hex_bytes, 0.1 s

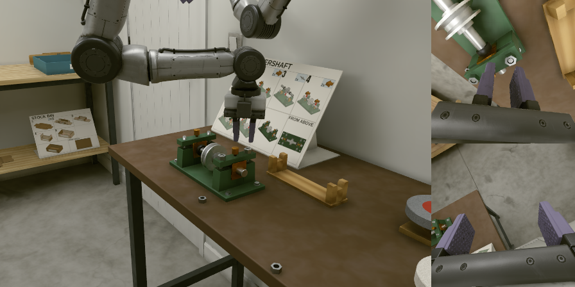R -108 -17 1452, -73 64 -21, -27 1 96, 94. L 74 302 886, 0 100 0, 99 0 -15, 25. Base. Camera 437, 1 34 94, 100 -2 0

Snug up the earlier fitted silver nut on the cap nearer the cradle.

8008008008008008000007A977D7F97FF7FF62BBC3800800800
